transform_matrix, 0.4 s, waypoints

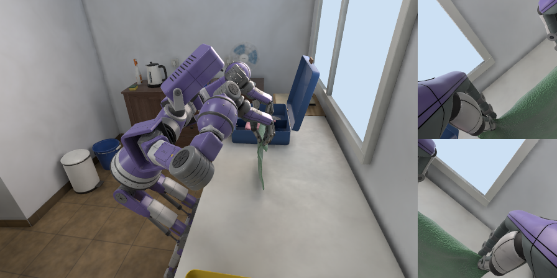R 488 -114 241, 11 1 -99, 98 14 11, 1, tips 16 38 125, 22 53 126, 2 54 126, -13 47 121. L 486 69 240, 11 0 -99, -99 11 -11, 0, tips 15 -39 125, 22 -51 126, 6 -51 125, -13 -47 121. Base. Camera 499 -897 690, -23 84 -49, 97 22 -7
right matrix: -0.135 0.985 0.110 0.488 0.991 0.135 0.006 -0.114 -0.009 0.110 -0.994 0.241; gripper: 0.001; thumb: 0.016 0.038 0.125; index: 0.022 0.053 0.126; middle: 0.002 0.054 0.126; ring: -0.013 0.047 0.121
left matrix: -0.106 -0.988 0.109 0.486 -0.994 0.107 0.001 0.069 -0.013 -0.108 -0.994 0.240; gripper: 0.000; thumb: 0.015 -0.039 0.125; index: 0.022 -0.051 0.126; middle: 0.006 -0.051 0.125; ring: -0.013 -0.047 0.121
base: 0.000 0.000 0.000

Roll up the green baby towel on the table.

right matrix: -0.135 0.985 0.110 0.492 0.991 0.135 0.006 -0.114 -0.009 0.110 -0.994 0.240; gripper: 0.000; thumb: 0.020 0.077 0.104; index: 0.019 0.030 0.115; middle: 0.005 0.042 0.119
left matrix: -0.106 -0.988 0.108 0.490 -0.994 0.107 0.002 0.069 -0.013 -0.108 -0.994 0.239; thumb: 0.020 -0.077 0.104; index: 0.018 -0.029 0.114; middle: 0.005 -0.041 0.119
